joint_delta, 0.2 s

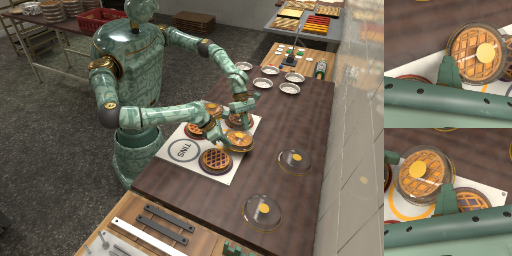R joints 102 49 -94 91 -121 54 4, 681 -227 90, 60 28 -75, 49 -87 7, 0. L joints 105 -8 -106 37 -92 57 -3, 713 -87 78, 41 -37 -83, -56 -82 9, 0. Torso joints 245. Base. Camera 857 -925 790, -33 68 -66, 90 44 0

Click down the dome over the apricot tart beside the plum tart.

R500498501502501498500500 L501503502509501497502501 B506497500
